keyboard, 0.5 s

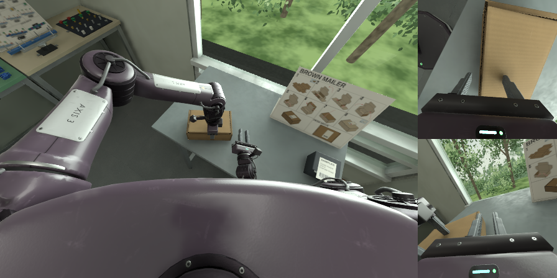R 174 614 348, 8 6 100, 95 31 -9, 24. L 18 640 373, 0 99 13, 3 -13 99, 71. Base. Head 0 63. Camera 733, 0 89 45, 100 0 0

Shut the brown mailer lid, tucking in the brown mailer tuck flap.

L> d1 f3 s1 k4 x1
